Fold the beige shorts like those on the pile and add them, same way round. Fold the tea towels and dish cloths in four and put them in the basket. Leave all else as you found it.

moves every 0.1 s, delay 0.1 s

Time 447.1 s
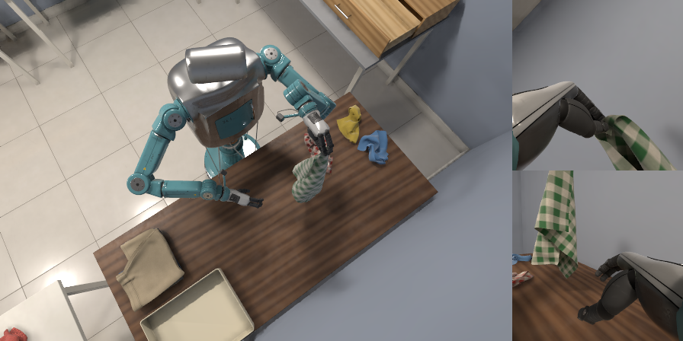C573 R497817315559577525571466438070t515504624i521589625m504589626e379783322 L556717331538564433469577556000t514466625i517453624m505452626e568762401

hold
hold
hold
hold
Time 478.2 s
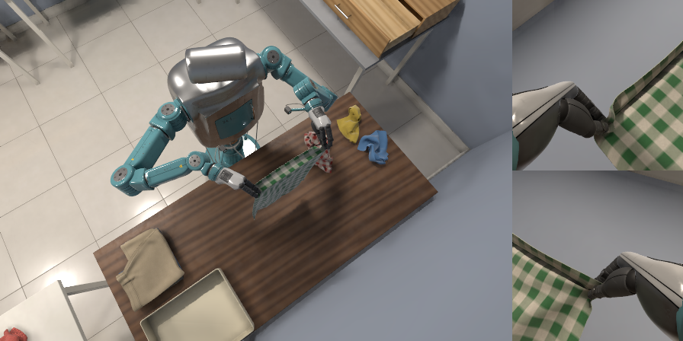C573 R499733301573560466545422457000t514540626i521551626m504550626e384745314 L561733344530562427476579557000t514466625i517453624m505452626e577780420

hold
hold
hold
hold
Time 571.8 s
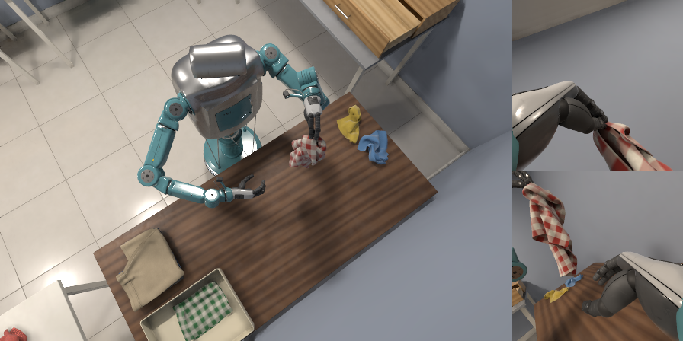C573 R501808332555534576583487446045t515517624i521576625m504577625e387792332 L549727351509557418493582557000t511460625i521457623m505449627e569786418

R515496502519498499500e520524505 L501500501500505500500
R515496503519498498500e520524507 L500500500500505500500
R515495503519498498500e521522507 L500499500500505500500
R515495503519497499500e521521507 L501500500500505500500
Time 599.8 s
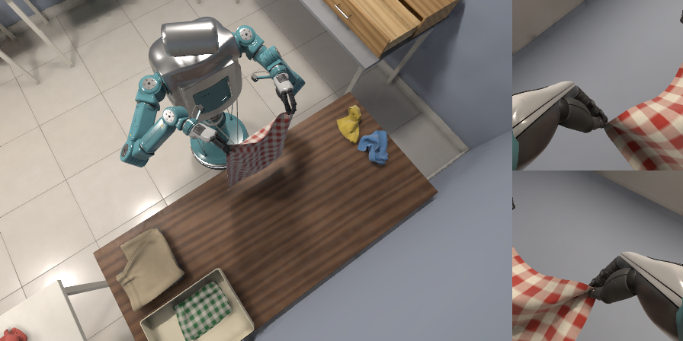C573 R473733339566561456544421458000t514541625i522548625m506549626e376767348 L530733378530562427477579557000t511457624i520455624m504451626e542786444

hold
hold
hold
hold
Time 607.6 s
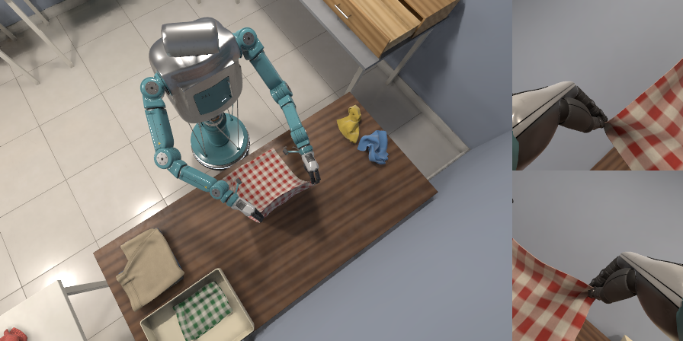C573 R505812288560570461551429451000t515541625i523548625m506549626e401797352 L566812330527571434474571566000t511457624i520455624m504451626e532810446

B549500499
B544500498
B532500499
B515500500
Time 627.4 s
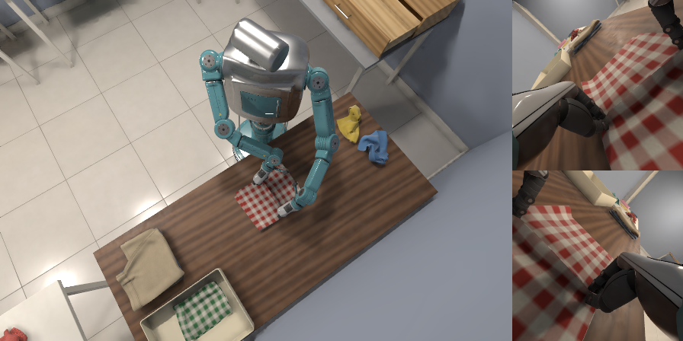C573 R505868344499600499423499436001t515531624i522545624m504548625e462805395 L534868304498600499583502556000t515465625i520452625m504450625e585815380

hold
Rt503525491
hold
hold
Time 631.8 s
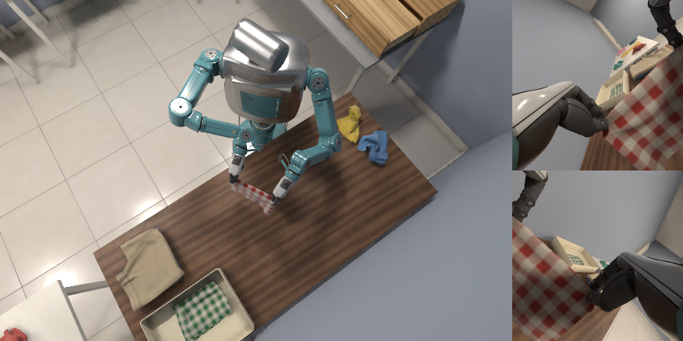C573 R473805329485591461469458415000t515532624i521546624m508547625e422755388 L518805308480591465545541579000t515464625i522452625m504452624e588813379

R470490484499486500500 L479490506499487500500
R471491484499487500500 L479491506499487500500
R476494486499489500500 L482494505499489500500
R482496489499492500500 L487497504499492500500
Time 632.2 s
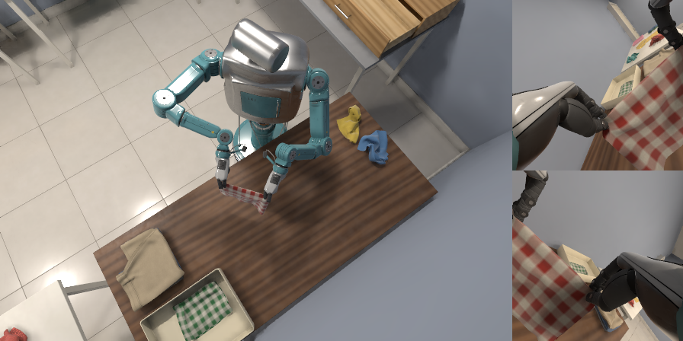C573 R461801323493590458486457411000t515532624i521546624m508547625e405753397 L510801310486590459529543585000t515464625i522452625m504452624e576813376

R491498494499495500500 L494499502
L498499501500499500500
hold
hold
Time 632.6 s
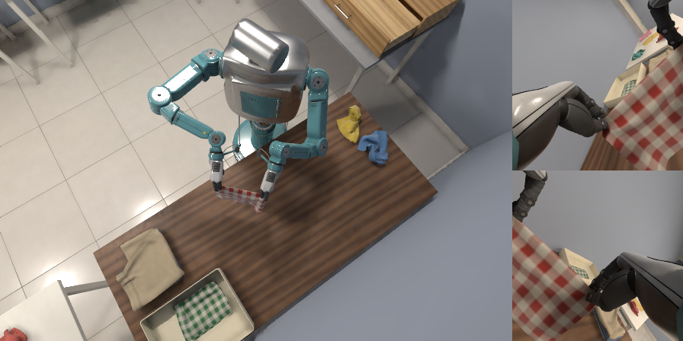C573 R458800320496590456492456410000t515532624i521546624m508547625e400754401 L507800311488590458525543587000t515464625i522452625m504452624e571813376

hold
hold
hold
hold
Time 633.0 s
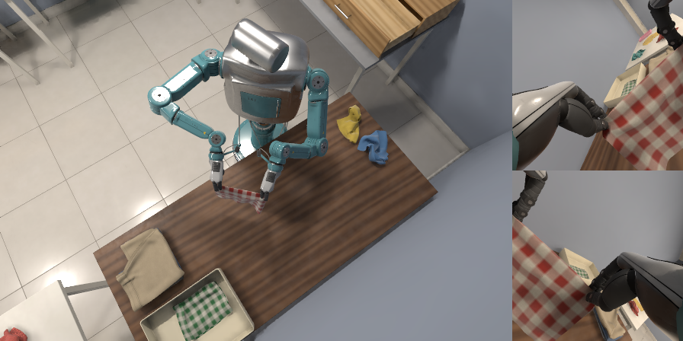C573 R458800320496590456492456410000t515532624i521546624m508547625e400754401 L507800311488590458525543587000t515464625i522452625m504452624e571813376

B501498502
B507491508
B515480517
B523470527
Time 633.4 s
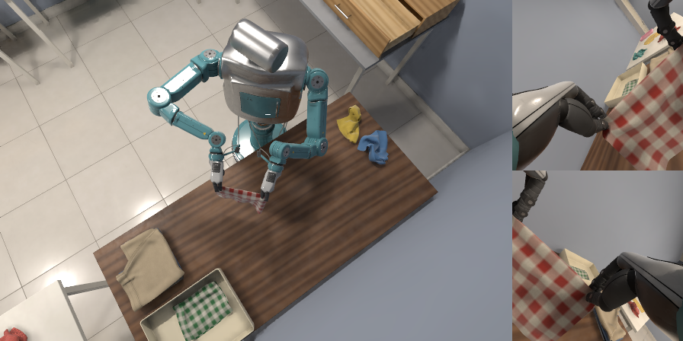C573 R459800320496590456493456410000t515532624i521546624m508547625e399754399 L508800311488590458524543587000t515464625i522452625m504452624e570813376

B530461534
B535455539
B538453542
B538454542
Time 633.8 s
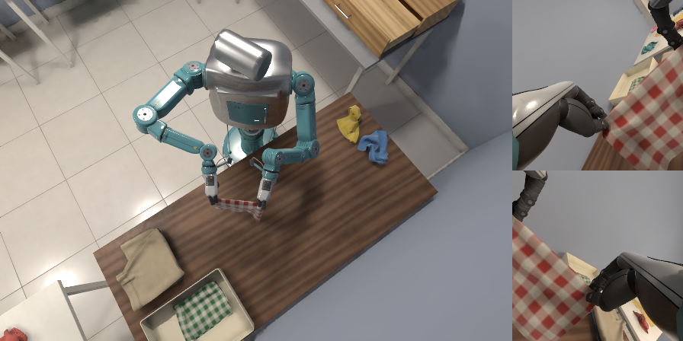C573 R454800303501590456503456410000t515532624i521546624m508547625e388754380 L504800300493590457514543589000t515464625i522452625m504452624e561813372

B535457539
L501500500 B529462534
B522471526
B514482517
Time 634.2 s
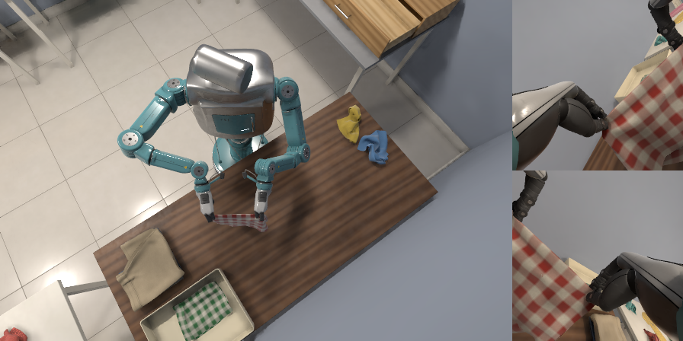C573 R452800286506590457513456411000t515533624i521546624m508547625e378754354 L502800289498590457504543590000t515464625i522452625m504452624e550813367

B506492507
B503493506
B507483514
B513469525
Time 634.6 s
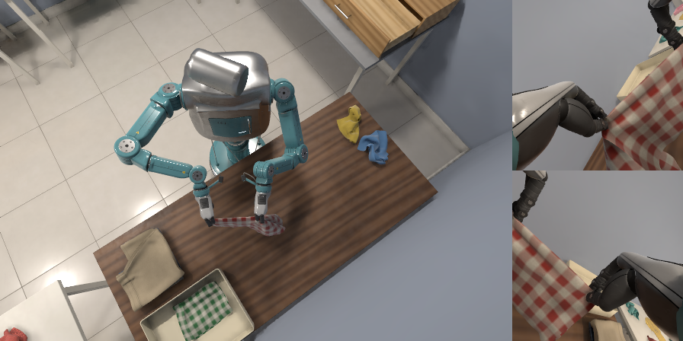C573 R453800283507590457516456412000t515533624i521546624m508547625e375754346 L503800287499590457501543590000t515464625i522452625m504452624e547813366

B519457533
B522449539
B524445543
B525445544
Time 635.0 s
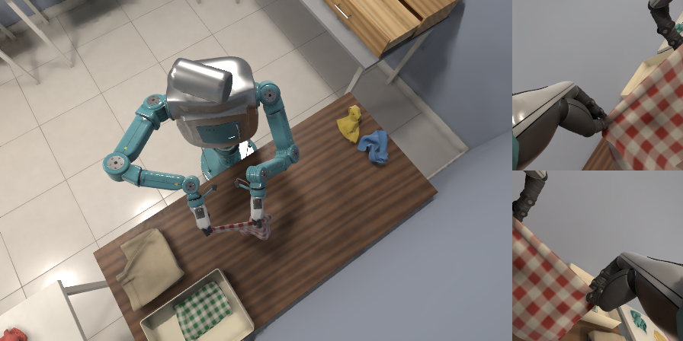C573 R450800274511590458523456413000t515533624i521546624m508547625e367754330 L499800282503590457493543590000t515464625i522452625m504452624e537813365

B524448542
B521454537
B516462530
B511474521
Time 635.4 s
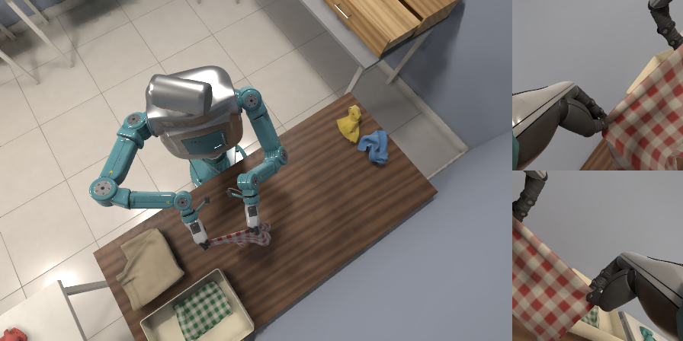C573 R448800259517590460535456417000t515533624i521546624m508547625e360754306 L496800274509590458481543588000t515464625i522452625m504452624e523813362

B506487511
B502493505
B501487510
B503472520
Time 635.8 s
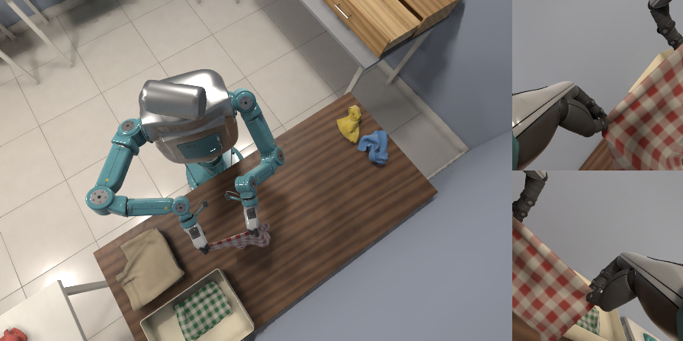C573 R449800256518590460538456419000t515533624i521546624m508547625e358754297 L496800273510590458478543587000t515464625i522452625m504452624e518813361

B506458530
B508448537
B509442542
B510440543
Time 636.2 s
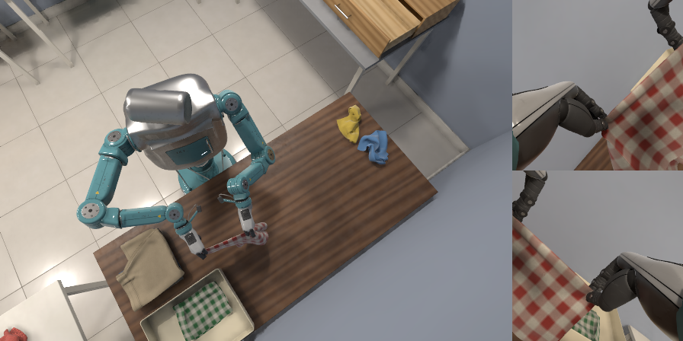C573 R446800250522590462546456423000t515533624i521546624m508547625e352754285 L491800272514590459470543585000t515463625i522452625m504452624e507813361

B509442542
B508448538
B506458531
B504470522
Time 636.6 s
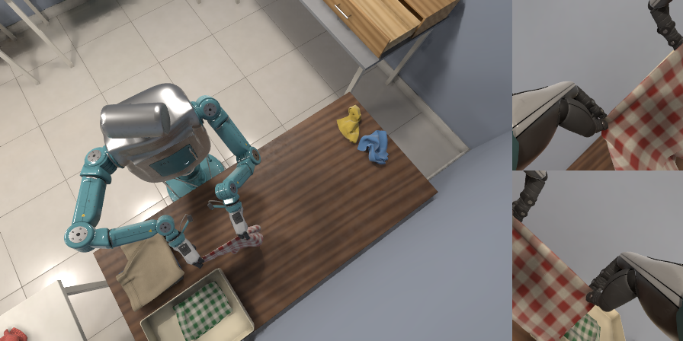C573 R443800242526590465555456429000t515533624i521546624m508547625e346754265 L485800269519590461460543581000t515463625i522452625m504452624e490813360

B502484512
B502493503
B503489499
B505476499
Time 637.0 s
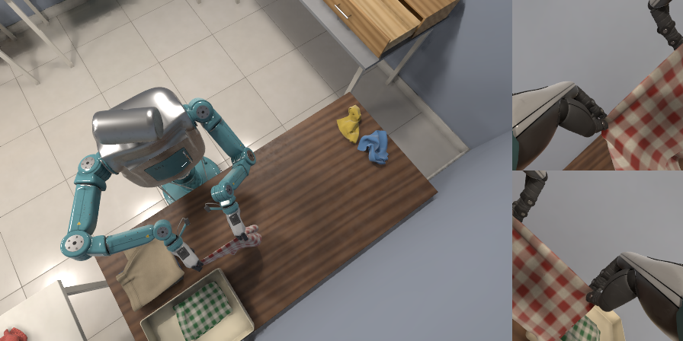C573 R442800240527590466557456430000t515533624i521546624m508547625e344754257 L484800268520590462457543579000t515463625i522452625m504452624e484813359

B508462500
B510451500
B511443500
B512439500
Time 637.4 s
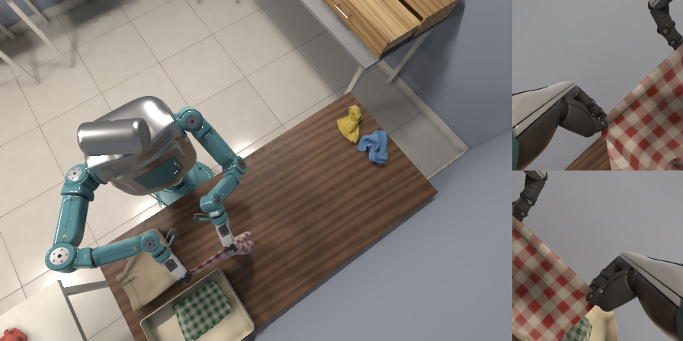C573 R429800227527590466557456430000t515533624i521546624m508547625e334754247 L471800255520590462457543579000t515463625i522452625m504452624e474813348

B513439500
B513442500
B511447500
B509455500
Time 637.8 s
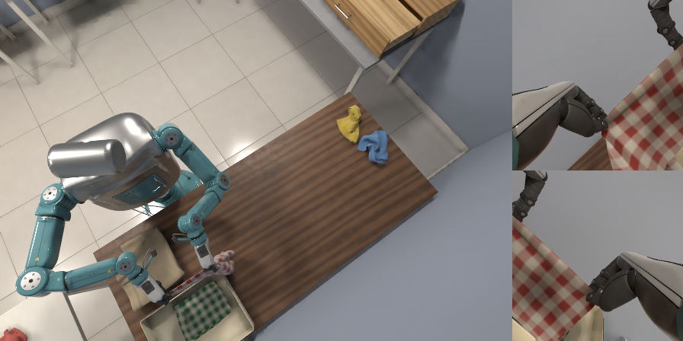C573 R410800208527590466557456430000t515533624i521546624m508547625e315754228 L452800236521590462457543579000t515463625i522452625m504452624e455813329

B507466500
B504479500
B502492500
hold
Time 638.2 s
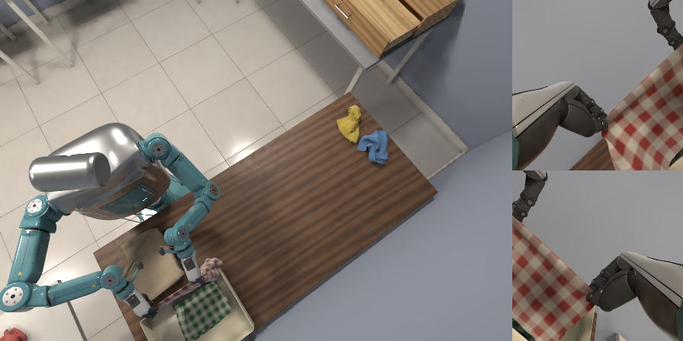C573 R401800198528590466557456430000t515533624i521546624m508547625e303754216 L442800226521590462457543579000t515463625i522452625m504452624e443813317

hold
hold
hold
hold
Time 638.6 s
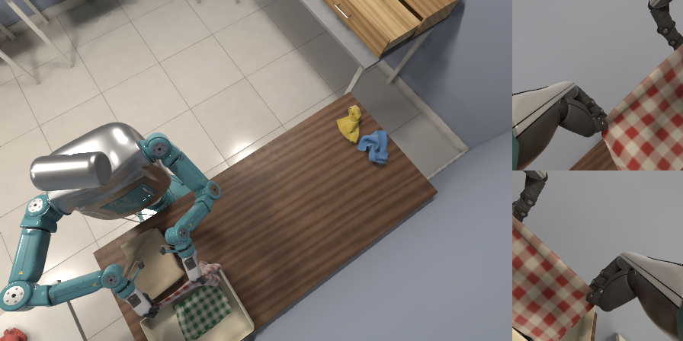C573 R401800199527590466557456430000t515533624i521546624m508547625e303754216 L443800227521590462457543579000t515463625i522452625m504452624e443813317

hold
hold
hold
hold
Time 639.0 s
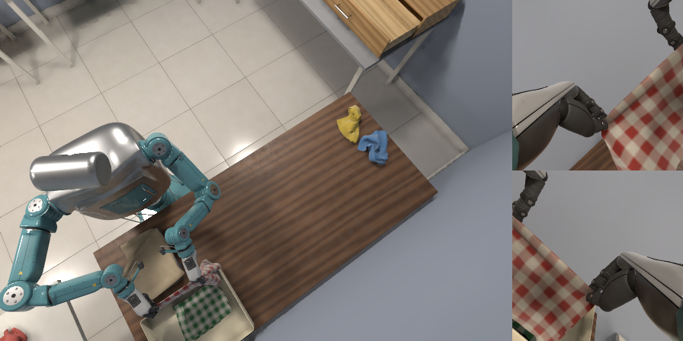C573 R401800199527590466557456430000t515533624i521546624m508547625e303754216 L443800226520590462457543579000t515463625i522452625m504452624e443813317

hold
hold
hold
hold
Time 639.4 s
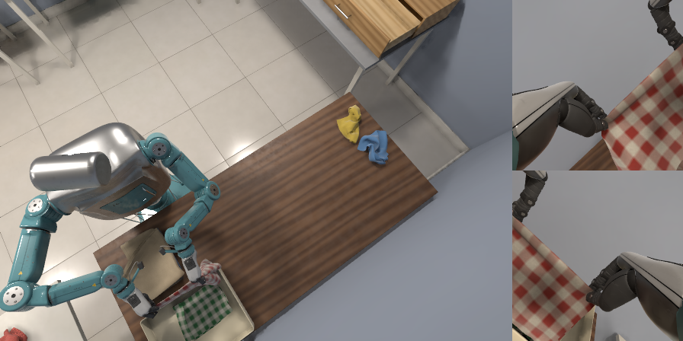C573 R401800199527590466557456430000t515533624i521546624m508547625e303754216 L443800226520590462457543579000t515463625i522452625m504452624e443813317

hold
hold
hold
hold
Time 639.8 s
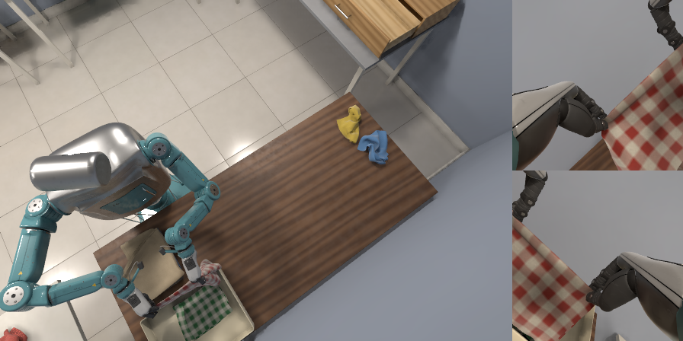C573 R401800199527590466557456430000t515533624i521546624m508547625e303754216 L443800226521590462457543579000t515463625i522452625m504452624e443813317

hold
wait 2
R499489501498500498500 L499489501498500499500
R499477502496499497500 L499477502496500498500
R498465503495499496500 L498465503493500496500
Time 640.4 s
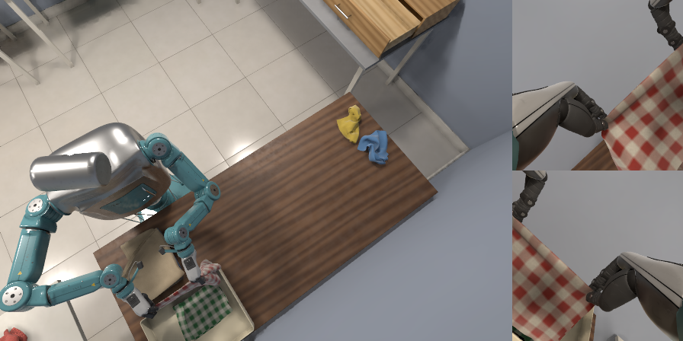C573 R401797199529589464556454431000t515533624i521546624m508547625e303754216 L443797227521589460458545579000t515463625i522452625m504452624e443813317

R497459503494499495500e490484503 L497460505492500496500e502494495
R497457504493498494500e489483504 L496457506492500495500e505486491
R497456505492498493500e489484504 L495457506492500495500e506483490
R496457506493498494500e489486504 L496457506492501496500
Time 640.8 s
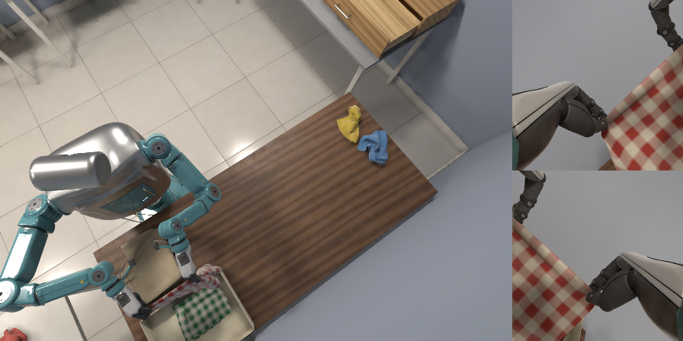C573 R400780200537583457554444437000t515533624i521546624m508547625e299748217 L442780228527583450461556573000t514463625i522452625m504452624e445808314

R495457506494498494500e490486505 L496457506492501496500
R495457507494498494500e489486505 L495456508492502496500
R494457508494499494500e490487505 L494457509492502496500
R493457510494499495500e491486506 L494457510492502497500
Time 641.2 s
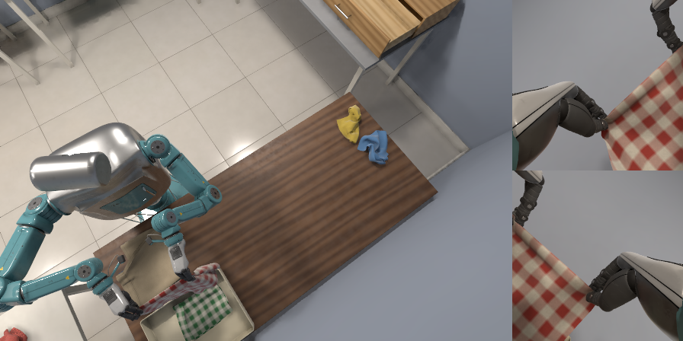C573 R399761203545575451550433445000t515533624i521546624m508547625e294742219 L440761231530575441466567566000t514463625i522452625m504452624e447801309

R493458510494498495500e489487506 L494458510493502497500
R492458511493498494500e489486507 L493458511493503496500
R492460511494498494500 L492459511493503496500
R493467510495499496500 L493467510494502497500
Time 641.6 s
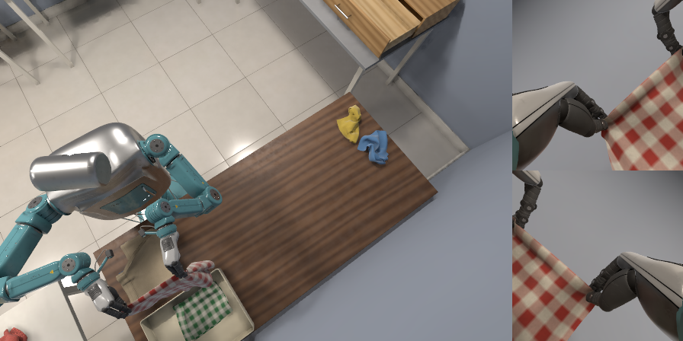C573 R396743207552566445545425452000t515533624i521546624m508547625e290736222 L437743235532566432472575560000t514463624i522452625m504452624e448792305

R495476507497499497500 L496476508496501498500
R497488503 L498488504
R499495501499500499500 L499496501499500500500
L500500500499500500500
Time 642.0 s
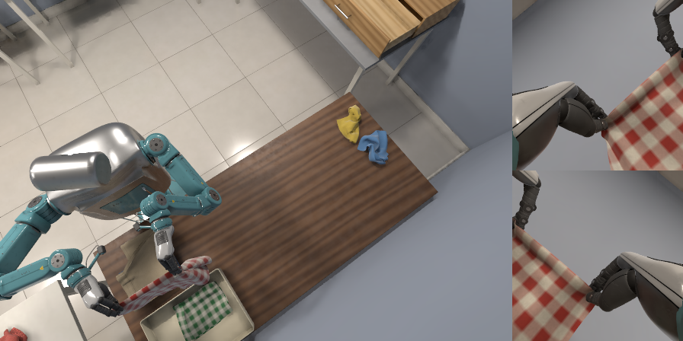C573 R394734210555562444543421456000t515533624i521546624m508547625e288733223 L435734238532562428475578557000t514463624i522452625m504452624e448786303

hold
hold
hold
hold
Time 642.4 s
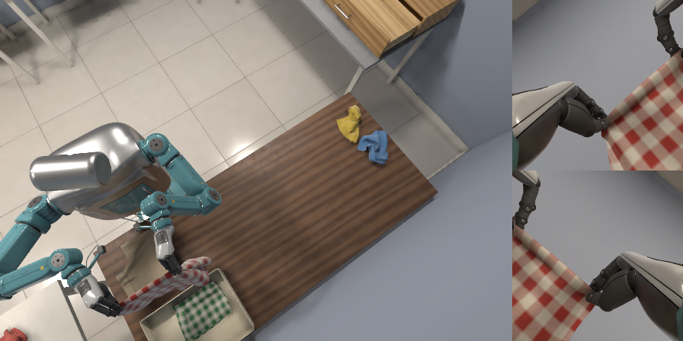C573 R394734210555561443543421456000t515533624i521546624m508547625e288733223 L435734238532561428475579556000t514463624i522452625m504452624e448786303

hold
hold
hold
hold
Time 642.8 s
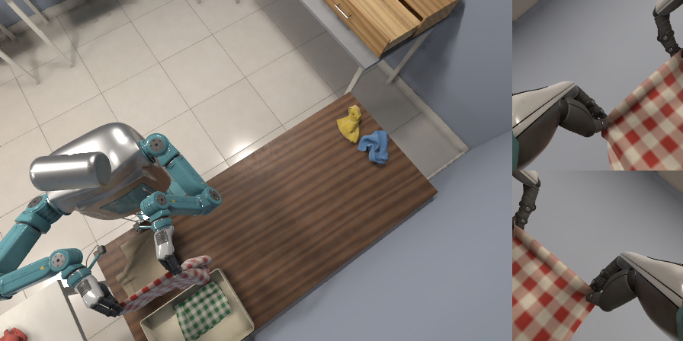C573 R394734210555561443543421456000t515533624i521546624m508547625e288733223 L435734238532561428475579556000t514463624i522452625m504452624e448786303

hold
hold
hold
hold
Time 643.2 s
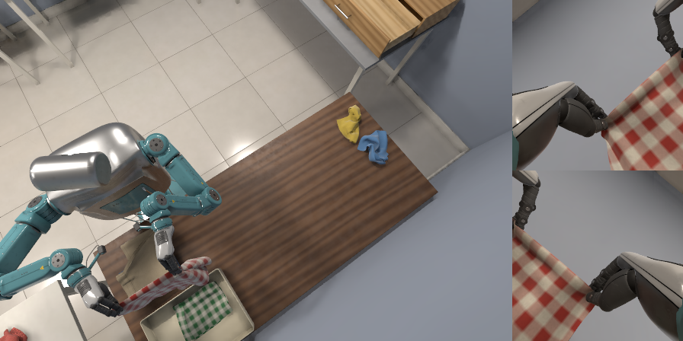C573 R394734210555561443543421456000t515533624i521546624m508547625e288733223 L435734238532561428475579556000t514463624i522452625m504452624e448786303

hold
B500501500
B498506500
B494517501
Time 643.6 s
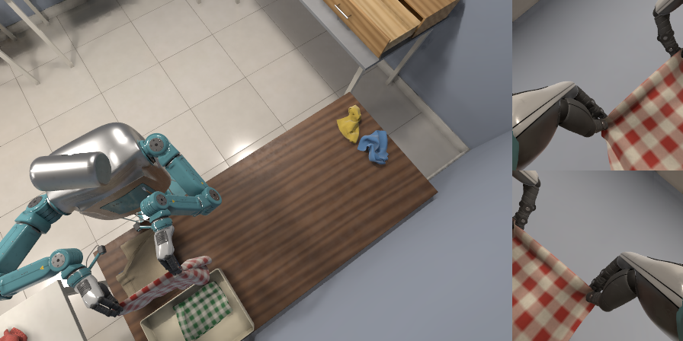C573 R394734210555561443543421456000t515533624i521546624m508547625e288733223 L435734238532561428475579556000t514463624i522452625m504452624e448786303

B488531501
R503499504 B484543502
B481551502
B480555503
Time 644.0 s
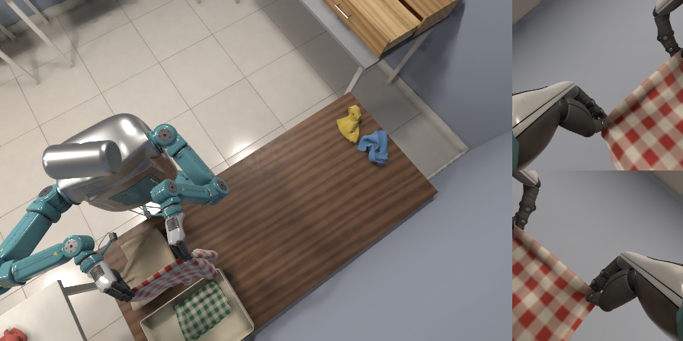C573 R404734223555561443543421456000t515533624i521546624m508547625e296733233 L445734251533561428474579556000t514463624i522452625m504452624e456786314

B480554502
B482550502
B484542502
L499500498 B488530502
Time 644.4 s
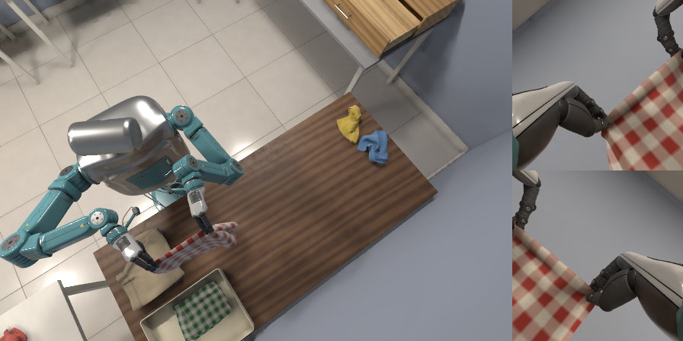C573 R420734243555561444543421457000t515533624i521546624m508547625e311733253 L461734272533561428474579556000t514463624i522452625m504452624e471786334

B494517501
B499507500
B500506499
B499514500
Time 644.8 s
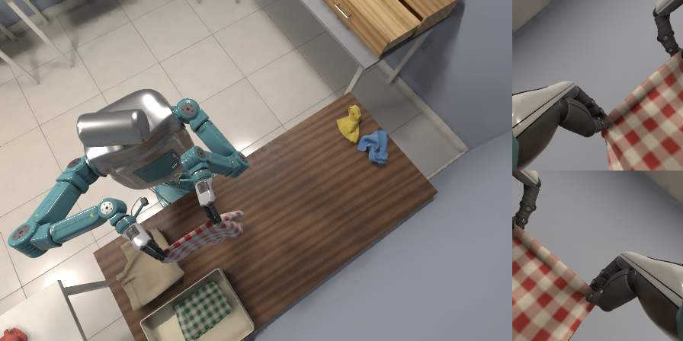C573 R424734249555561444543421456000t515533624i521546624m508547625e318733261 L465734277533561428474579556000t514463624i522452625m504452624e477786343

B497525500
B496535500
B495544499
B495550499
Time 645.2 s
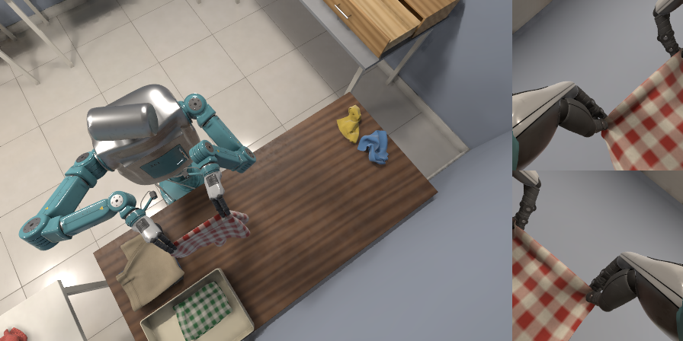C573 R433734256556561444543421456000t515533624i521546624m508547625e325733267 L474734285533561428474579556000t514463624i522452625m504452624e484786349

B495556499
B494561500
B494564500
B493567499
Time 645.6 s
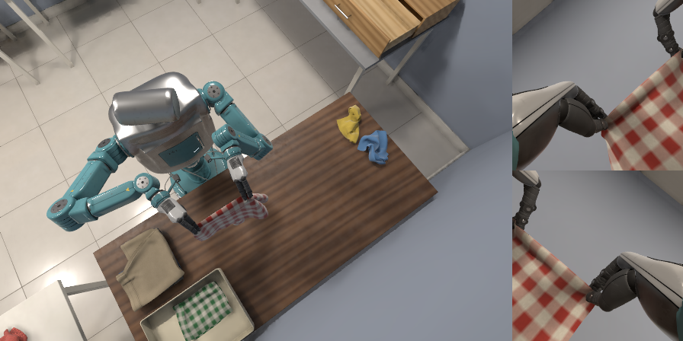C573 R452734272555561444543421456000t515533624i521546624m508547625e343733282 L493734300533561428474579556000t514463624i522452625m504452624e503786364

B493568499
B493569499
B494568499
B494566499
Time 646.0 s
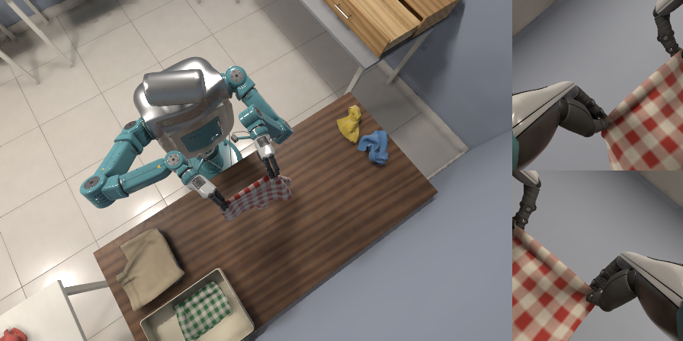C573 R475734291555561444543421456000t515533624i521546624m508547625e366733302 L516734320533561428474579556000t514463624i522452625m504452624e526786383

B494562499
B494558500
B495553500
B495546499
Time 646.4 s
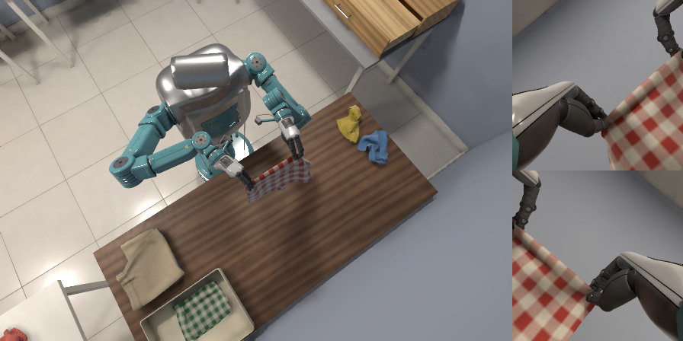C573 R496734308555561443543421456000t515533624i521546624m508547625e387733319 L537734336533561428474579556000t514463624i522452625m504452624e547786400

B496538499
B497530500
B498522500
B499513500
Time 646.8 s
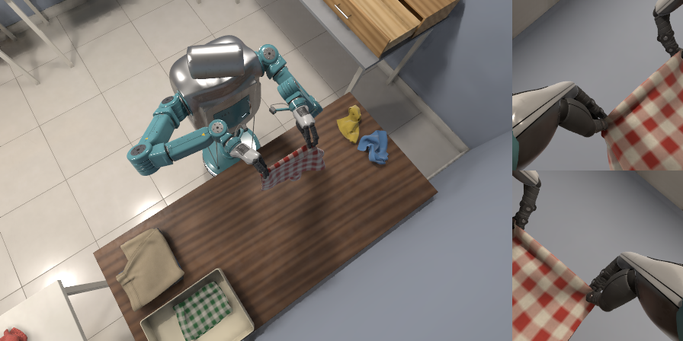C573 R508734318555561443543421456000t515533624i521546624m508547625e401733330 L549734346532561428474579556000t514463624i522452625m504452624e561786411

hold
hold
hold
hold
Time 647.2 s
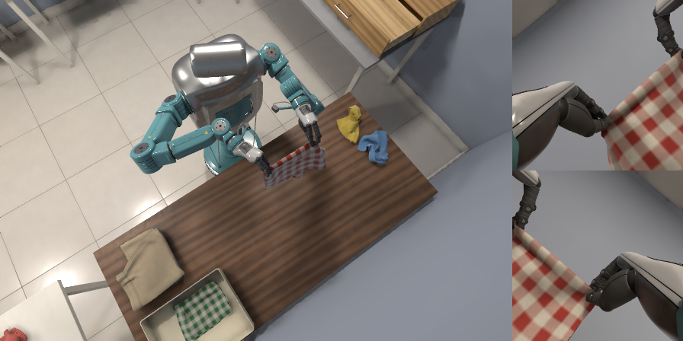C573 R509734319555561443543421456000t515533624i521546624m508547625e403733332 L550734347532561428475579556000t514463624i522452625m504452624e563786413

hold
hold
hold
hold
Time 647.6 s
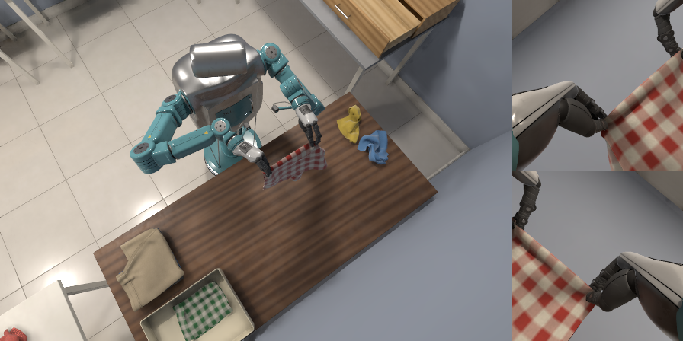C573 R509734319555561443543421456000t515533624i521546624m508547625e403733332 L551734347533561428475579556000t514463624i522452625m504452624e563786413

hold
R499500501
R498500501t502517494i499494497m497498497
R497500501t500500499i500516503m497514501
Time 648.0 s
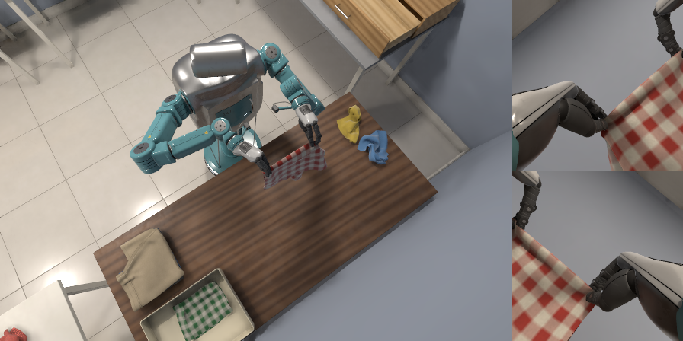C573 R509734319555561443543421456000t515533624i521546624m507547625e403733332 L551734347533561428475579556000t514463624i522452625m504452624e563786413

R496500501t500486501i501526502m498527501
R497500501t500482501i500526501m499524501
R498500501i499520499m499515499
R499500501i499510499m499508499
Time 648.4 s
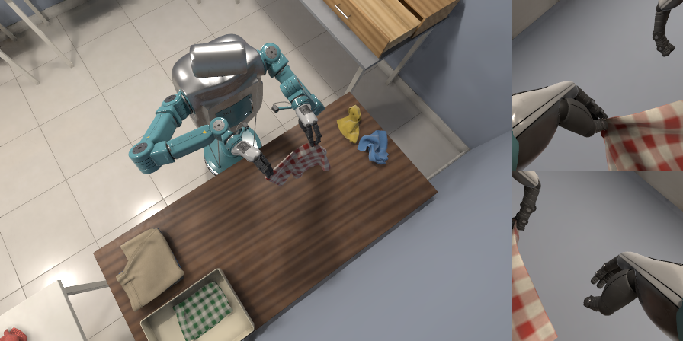C573 R508734320555561443543421456035t515521624i522570626m505571626e402733332 L551734347533561428475579556000t514463624i522452625m504452624e563786413

Rt500498500
hold
hold
hold
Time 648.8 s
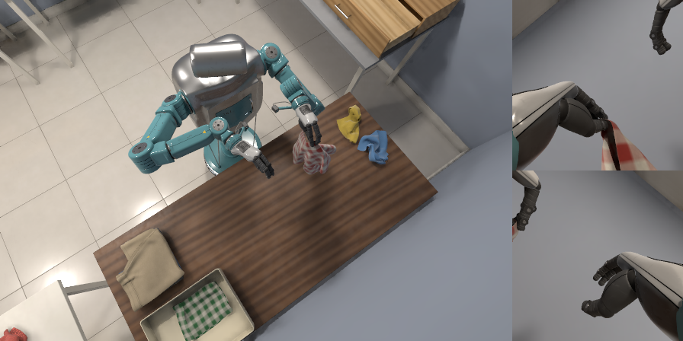C573 R508734320555561443543421456045t515517624i521577625m504576625e402733333 L551734347533561428475579556000t514463624i522452625m504452624e563786413

R494503499503497499500
R487505498507493499500
R481508496510489498500
R478510495512486497500
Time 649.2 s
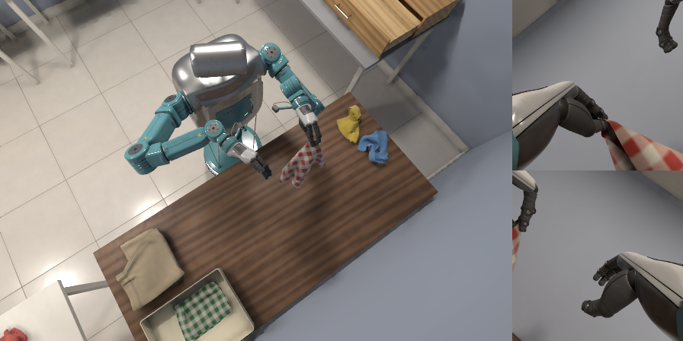C573 R504736320559564451545423454045t515517624i521577625m504576625e397736332 L551734347532561428475579556000t514463624i522452625m504452624e563786413

R478513495514485497500
R479513496514485497500
R480514497513486497500
R482514497513486497500
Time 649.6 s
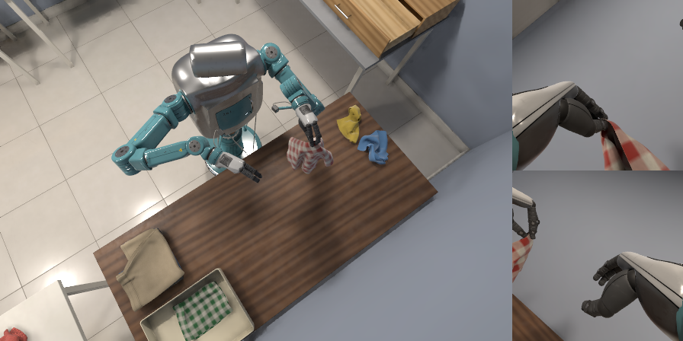C573 R496741319570568478552431450045t515517624i521577625m504576625e381745334 L551734347532561428475579556000t514463624i522452625m504452624e563786413

R485515496514486497500
R487516496514485497500
R490517497514485497500
R493517497514486497500
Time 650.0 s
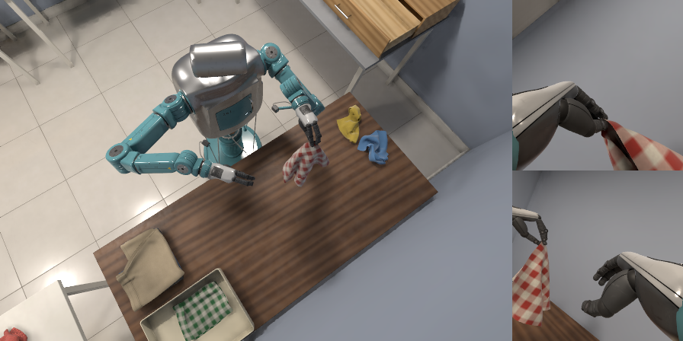C573 R490748318574567507560438449045t515517624i521577625m504576625e371752338 L551734347532561428475579556000t514463624i522452625m504452624e563786413

R497517497515488497500
R499518497516491497500
R500520498518492497500
R500520499519493496500 L500499500499501500500
